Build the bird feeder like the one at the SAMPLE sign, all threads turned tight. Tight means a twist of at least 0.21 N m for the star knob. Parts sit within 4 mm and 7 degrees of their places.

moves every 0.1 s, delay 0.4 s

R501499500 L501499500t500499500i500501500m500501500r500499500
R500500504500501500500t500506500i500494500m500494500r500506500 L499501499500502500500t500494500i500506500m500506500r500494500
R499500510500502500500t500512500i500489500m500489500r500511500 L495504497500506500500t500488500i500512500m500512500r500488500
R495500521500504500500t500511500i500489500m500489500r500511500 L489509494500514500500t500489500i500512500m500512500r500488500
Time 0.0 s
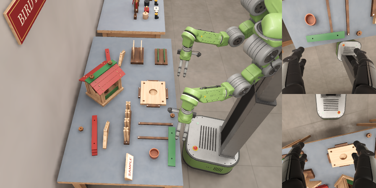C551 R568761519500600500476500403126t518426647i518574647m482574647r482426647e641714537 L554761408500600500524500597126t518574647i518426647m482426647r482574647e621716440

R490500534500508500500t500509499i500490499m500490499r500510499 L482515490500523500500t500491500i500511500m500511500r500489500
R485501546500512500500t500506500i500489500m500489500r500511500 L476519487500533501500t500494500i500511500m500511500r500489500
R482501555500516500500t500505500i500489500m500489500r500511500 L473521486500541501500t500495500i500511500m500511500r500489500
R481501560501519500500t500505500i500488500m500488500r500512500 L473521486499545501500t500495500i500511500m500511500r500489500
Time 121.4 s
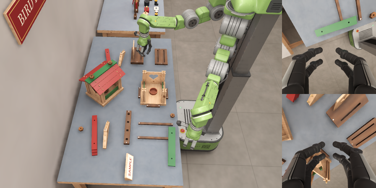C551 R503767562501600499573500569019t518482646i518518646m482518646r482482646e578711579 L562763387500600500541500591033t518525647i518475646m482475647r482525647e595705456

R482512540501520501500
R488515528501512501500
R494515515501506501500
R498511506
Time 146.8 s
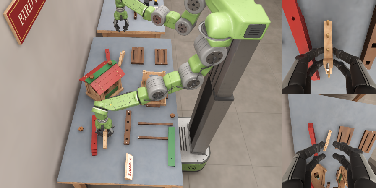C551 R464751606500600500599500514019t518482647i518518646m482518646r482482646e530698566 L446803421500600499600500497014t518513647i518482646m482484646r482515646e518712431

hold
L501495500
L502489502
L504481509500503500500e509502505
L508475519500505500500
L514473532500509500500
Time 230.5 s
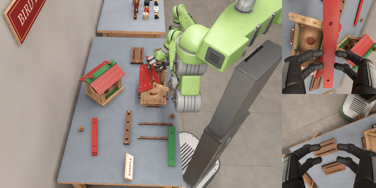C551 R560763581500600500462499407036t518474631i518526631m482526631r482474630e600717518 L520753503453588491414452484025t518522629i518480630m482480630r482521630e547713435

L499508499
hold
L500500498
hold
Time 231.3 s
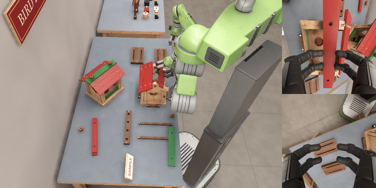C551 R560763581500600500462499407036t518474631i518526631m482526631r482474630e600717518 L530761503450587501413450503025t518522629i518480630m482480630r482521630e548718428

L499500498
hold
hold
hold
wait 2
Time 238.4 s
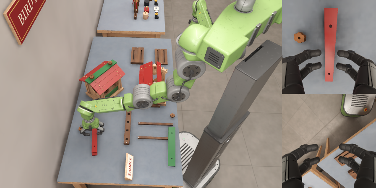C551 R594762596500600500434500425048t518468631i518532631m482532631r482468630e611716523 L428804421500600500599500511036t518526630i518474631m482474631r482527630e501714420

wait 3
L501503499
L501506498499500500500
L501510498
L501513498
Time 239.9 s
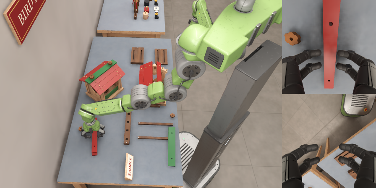C551 R594762596500600500434500425048t518468631i518532631m482532631r482468630e611716523 L429810421500600500599500511036t518526630i518474631m482474631r482527630e499715420

Lt500494500i500505500m500505500r500495500
hold
Li500505500m500505500
Lt500498500i500505500m500505500r500495500
Lt500503500i500500499m500505500r500495500
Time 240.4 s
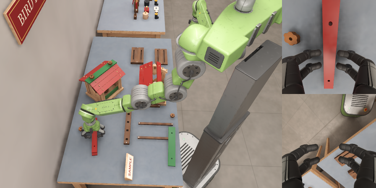C551 R594762596500600500434500425048t518468631i518532631m482532631r482468630e611716523 L429810421500600499599500511036t518526630i518474631m482474631r482527630e499716420

Lt500502500i500502499m500502499r500499500
L501500500t500498498i500506497m500505497r500495497
Lt500497499
Lt500498499
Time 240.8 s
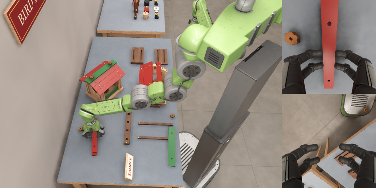C551 R594762596500600500434500425048t518468631i518532631m482532631r482468630e611716523 L429810421500600499599500511027t518521631i518478631m482479631r482522631e499716420

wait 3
L501495500
L501487500
L501472499m500505498r500495498
L501459499t500498499i500505498m500506498r500494498
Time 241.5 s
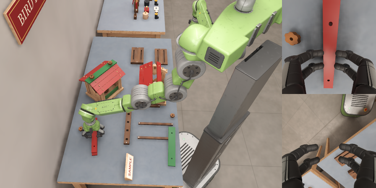C551 R594762596500600500434500425048t518468631i518532631m482532631r482468630e611716523 L429810421500600499599500511025t518522630i518480630m482480630r482521630e499715420

L501447500t500497499i500506498r500493498
L501438500t500496498i500507497m500507497r500492497
L501435501m500508497r500491496e505482501
L501436504500501499500t500495497i500508496m500509496r500490495
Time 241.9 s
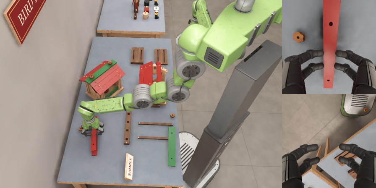C551 R594762596500600500434500425048t518468631i518532631m482532631r482468630e611716523 L429802421500600499599500511025t518522630i518481630m482480630r482521630e501714420

L502440512500503499500
L505445521500506498500
L510454534500512497500i500509496
L515465545500518496500
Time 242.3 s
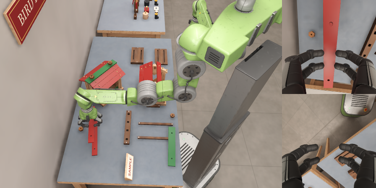C551 R595762596500600500434500425048t518468631i518532631m482532631r482468630e611716523 L429776421499600499599501511025t518522630i518481630m482481630r482521630e506708420

L521476553500524495500
L526485557499529494500
L530493558498535494500
L533497557498539493500
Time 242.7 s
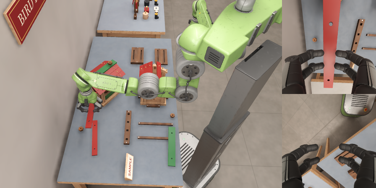C551 R594762596500600500434500425048t518468631i518532631m482532631r482468630e611716523 L432754433501600499600499497025t518522630i518481630m482481630r482521630e507698423

L537499556496543493500
Re500499501 L541499554495547494500e511504526
L545500549494549494500
L548500545493550495500
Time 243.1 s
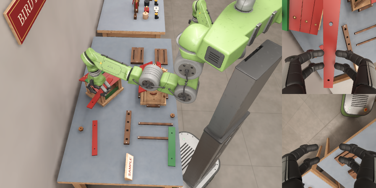C551 R594762596500600500434500425048t518468631i518532631m482532631r482468630e611716523 L444749457507600494588491453025t518522630i518481630m482481630r482521630e510694432

L550500541493551497500
L553501537492551499500
L557500532492551500500
L559500527493550501500
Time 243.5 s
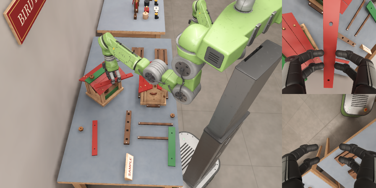C551 R594763596500600500434500425048t518468631i518532631m482532631r482468630e611716522 L462749479506598479535478409025t518522630i518481630m482481630r482521630e516695442

L561500522494548503500
L563501518494545504500
L564502514495542504500
L564504510496538504500
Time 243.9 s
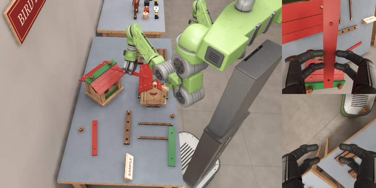C551 R595763596500600500434500425048t518468631i518532631m482532631r482468630e611716522 L485749495485594470461466414025t518522630i518481630m482481630r482521630e530699447

L564508506498534504500
L562513503499529503500
L556522500499523502500
L548530497500517501500
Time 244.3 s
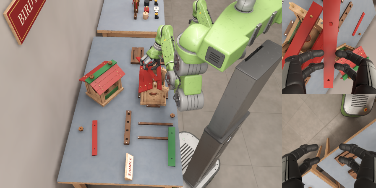C551 R595763596500600500434500425048t518468631i518532631m482532631r482468630e611716523 L512749502460590480420456460025t518522630i518481630m482481630r482521630e544707440

L532534496500510501500
L517533496500505500500
L506525497501502499500
L500515498501501499500
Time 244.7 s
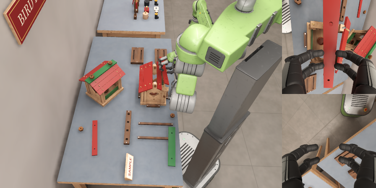C551 R595763596500600500434500425048t518468631i518532631m482532631r482468630e611716523 L538756504450587497413450496025t518522630i518481630m482481630r482521630e550713432

L499507498
L499502498
hold
hold
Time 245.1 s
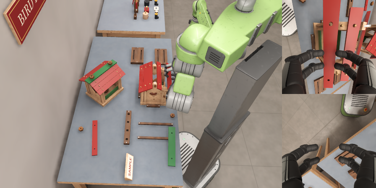C551 R595763596500600500434500425048t518468631i518532631m482532631r482468630e611716523 L544768503449586501414449503025t518522630i518481630m482481630r482521630e551718430

L500499499
hold
L500499498
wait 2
L499500498
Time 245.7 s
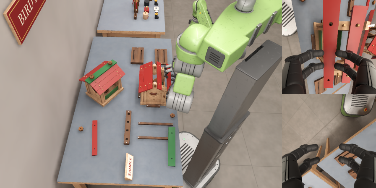C551 R595763596500600500434500425048t518468631i518532631m482532631r482468630e611716523 L544770503450587501414450503025t518522630i518481630m482481630r482521630e550719429

hold
hold
hold
hold
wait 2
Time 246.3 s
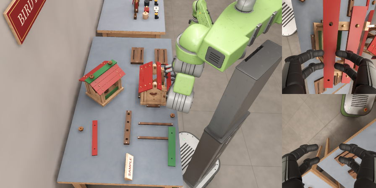C551 R595763596500600500434500425048t518468631i518532631m482532631r482468630e611716523 L544770503450587501414450503025t518522630i518481630m482481630r482521630e550719429

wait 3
L500500499501499501500
L499502499
L498503499
L498503499
L498503499
L498504499
L498504499
L497503498
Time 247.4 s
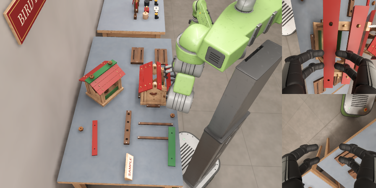C551 R595763596500600500434500425048t518468631i518532631m482532631r482468630e611716523 L543771503449586501414449502025t518522630i518481630m482481630r482521630e550720429

L497503499
L498503499
hold
hold
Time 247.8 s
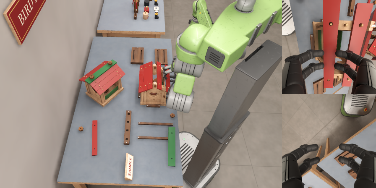C551 R595763596500600500434500425048t518468631i518532631m482532631r482468630e611716523 L543772503449586501414449502025t518522630i518481630m482481630r482521630e550720429

Lt500498499i500505498m500505498r500494498
Lt500499500i500501500m500501500r500499500
Lt500501500i500499500m500499500r500501500
Lt500502500i500498500m500498500r500502500
Lt500503500i500497500m500497500r500503500
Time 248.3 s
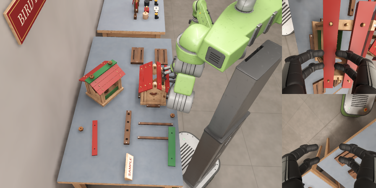C551 R595763596500600500434500425048t518468631i518532631m482532631r482468630e611716523 L542773503449586502414449502025t518522630i518481630m482481630r482521630e550721428

Lt500504500i500496500m500496500r500504500
Li500496500m500496500r500504500
Li500496500m500496500r500502500
hold
L501498498
L503494499
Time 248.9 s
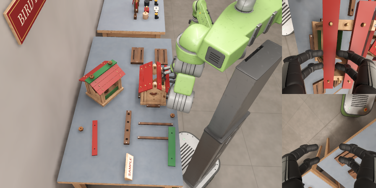C551 R595763596500600500434500425048t518468631i518532631m482532631r482468630e611716523 L542774503449586502414449502031t518525630i518478630m482478630r482524630e550721428

L503489499
L500479498500498500500
L493470497500496499500
L479466495500491498500
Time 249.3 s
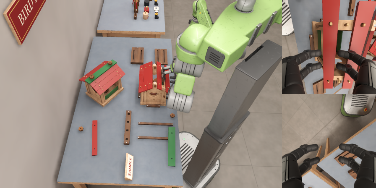C551 R595763596500600500434500425048t518468631i518532631m482532631r482468630e611716523 L542773503449586502414449502036t518527630i518474630m482474630r482526630e550721428

L464468492500485498500i500499500
L452475488501478497500
L443483484501471496500
L439490480502465496500
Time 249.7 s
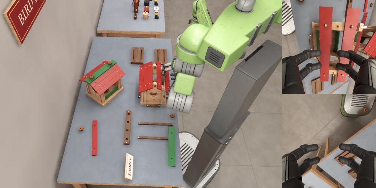C551 R595763596500600500434500425048t518468631i518532631m482532631r482468630e611716523 L541765503450586500414450500036t518527630i518474630m482474630r482526630e550718429

L438495477503461495500
L439498474504457495500e482489514
L441498472505454496500e478492514
L442499468506452497500e475493510
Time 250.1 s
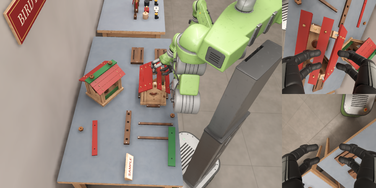C551 R595763596500600500434500425048t518468631i518532631m482532631r482468630e611716523 L522754498457589486415455472037t518527630i518473630m482474630r482526630e547711430

Re500500500 L443500465507450498500e472491506
Re500502501 L446500462508449499500e472490501
L448499460508449501500e472495496
L450499458508449503500e474499492
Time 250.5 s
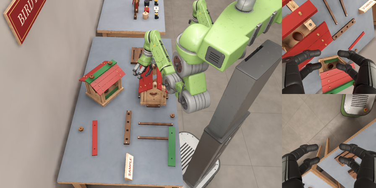C551 R595763596500600500434500425048t518468631i518532631m482532631r482468630e611716523 L496753487479593471447464424037t518527630i518473630m482474630r482526630e540706436

L453499455507450504500
L455499452507451505500
L457500451506452507500
L459501449504455507500
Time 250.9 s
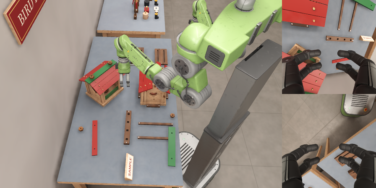C551 R595763596500600500434500425048t518468631i518532631m482532631r482468630e611716523 L473753472504597475515475404037t518527630i518473630m482474630r482526630e527702437

L462502447503458507500
L465507447501463507500
L468514448500468506500
L473524453500475505500
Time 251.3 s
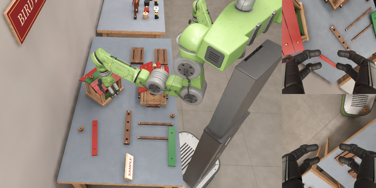C551 R594762596500600500434500425048t518468631i518532631m482532631r482468630e611716523 L453753453511599492578487438037t518527630i518473630m482474630r482526630e518700430

L479535460500481505500
L487546471499488504500
L493554482499494503500
L497560492499498502500
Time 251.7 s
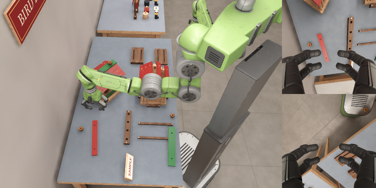C551 R594762596500600500434500425048t518468631i518532631m482532631r482468630e611716523 L437756431505600500599495490037t518527630i518473630m482474630r482526630e510701423

L500562498
L501557500
L501549501
L501535501
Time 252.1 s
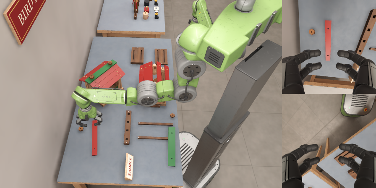C551 R594762596500600500434500425048t518468631i518532631m482532631r482468630e611716523 L430775417502600501599498511037t518527630i518473630m482474630r482526630e506708418

L501521501
L501509501
hold
hold
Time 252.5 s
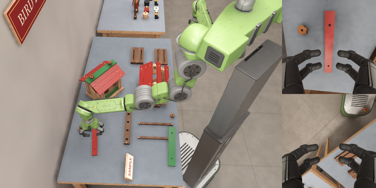C551 R594762596500600500434500425048t518468631i518532631m482532631r482468630e611716523 L429800416501600500599499512037t518527630i518473630m482474630r482526630e503715418

hold
hold
L501500500
L502500500
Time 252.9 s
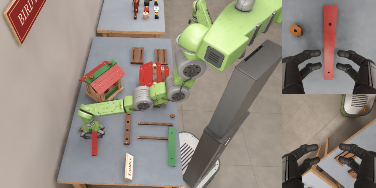C551 R594762596500600500434500425048t518468631i518532631m482532631r482468630e611716523 L429805417501600500599499511037t518527630i518473630m482474630r482526630e502716418

hold
hold
L501499500
hold
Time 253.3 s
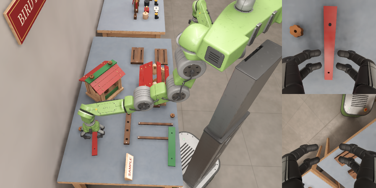C551 R594762596500600500434500425048t518468631i518532631m482532631r482468630e611716523 L429805417500600500599500511037t518527630i518473630m482474630r482526630e502716418

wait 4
L500503500500499500500
L500507500
L500511500
L499513500
L500512500
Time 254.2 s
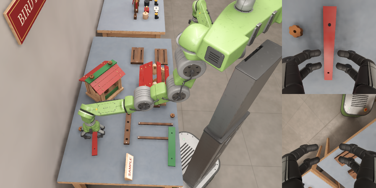C551 R594762596500600500434500425048t518468631i518532631m482532631r482468630e611716523 L430805417500600500599500511037t518527630i518473630m482474630r482526630e502716418

L501508500
L501503500
hold
hold
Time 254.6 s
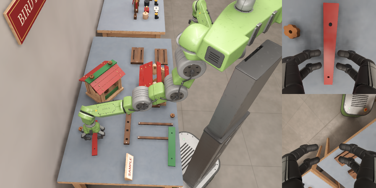C551 R594762596500600500434500425048t518468631i518532631m482532631r482468630e611716523 L429810417501600500599499512037t518527630i518473630m482474630r482526630e500717418

Lt500497500i500502500m500502500r500498500
Lt500495500i500504500m500505500r500495500
hold
Lt500497501i500504501m500505501r500495501
